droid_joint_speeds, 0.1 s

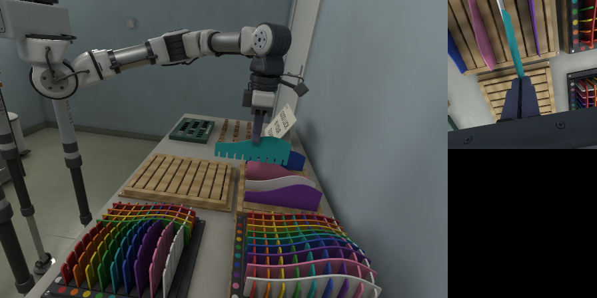R joints -37 106 86 83 75 96 -48, 805 -58 169, 0 0 -100, 1 -100 0, 2. Torso joints 568. Base. Camera 768 -636 397, -6 90 -43, 99 11 10

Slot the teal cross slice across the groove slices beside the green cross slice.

[0.10, 0.09, -0.09, 0.53, -0.14, -0.07, -0.65, 1.00, 0.000, 0.000, 0.000, 0.00]
